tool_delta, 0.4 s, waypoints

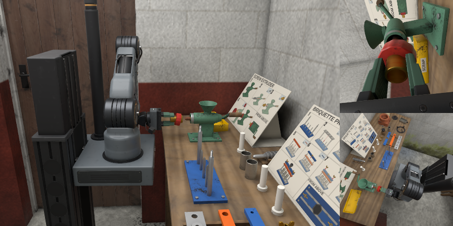R 12 463 1264, 100 1 5, -1 100 0, 30. Base. Camera 1366, 0 32 95, 100 -1 0

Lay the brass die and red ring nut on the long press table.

R519504475481539505471 B500500500
